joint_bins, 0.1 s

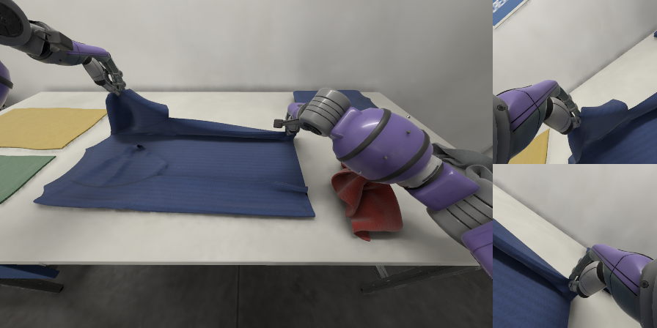R joints 94 38 -56 106 22 -78 58, 655 -141 849, 31 -1 -95, 95 -5 31, 0, tips 16 42 122, 21 57 125, 4 56 124, -13 53 122. L joints 106 56 -41 88 60 -74 17, 663 350 977, 22 -1 -97, -97 5 -22, 0, tips 16 -43 122, 21 -57 125, 4 -56 124, -12 -53 122. Torso joints 277. Base. Head 0 46. Camera 206 0 1159, 70 0 -72, 0 -100 0

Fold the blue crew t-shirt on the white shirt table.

126 129 128 131 125 128 130 0 128 128 128 128 128 128 128 128 128 128 128 128 122 135 131 139 130 130 133 0 128 128 128 128 128 128 128 128 128 128 128 128 128 128 128 128 128 128
